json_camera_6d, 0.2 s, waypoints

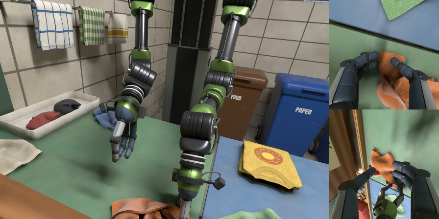R -118 117 493, -17 99 -4, 14 7 99, 36, tips 0 -27 146, 12 26 147, -12 26 146. L 51 272 500, -8 90 42, -20 40 -90, 28, tips 0 23 145, 12 -22 146, -12 -22 147. Base. Camera 1273, 8 -90 -43
{"right": {"position": [-0.118, 0.117, 0.493], "rotation": [-0.977, -0.159, 0.146, 0.136, 0.068, 0.988], "gripper": 0.036, "thumb": [0.000, -0.027, 0.146], "index": [0.012, 0.026, 0.147], "middle": [-0.012, 0.026, 0.146]}, "left": {"position": [0.051, 0.272, 0.500], "rotation": [0.977, 0.159, -0.145, -0.198, 0.398, -0.896], "gripper": 0.028, "thumb": [0.000, 0.023, 0.145], "index": [0.012, -0.022, 0.146], "middle": [-0.012, -0.022, 0.147]}, "base": [0.000, 0.000, 0.000]}

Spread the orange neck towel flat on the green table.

{"right": {"position": [-0.118, 0.117, 0.493], "rotation": [-0.976, -0.161, 0.147, 0.139, 0.062, 0.988], "gripper": 0.036, "thumb": [0.000, -0.027, 0.146], "index": [0.012, 0.026, 0.147], "middle": [-0.012, 0.026, 0.146]}, "left": {"position": [0.051, 0.273, 0.501], "rotation": [0.978, 0.155, -0.143, -0.194, 0.394, -0.899], "gripper": 0.013, "thumb": [0.000, 0.015, 0.145], "index": [0.012, -0.014, 0.146], "middle": [-0.012, -0.012, 0.147]}, "base": [0.000, 0.000, 0.000]}
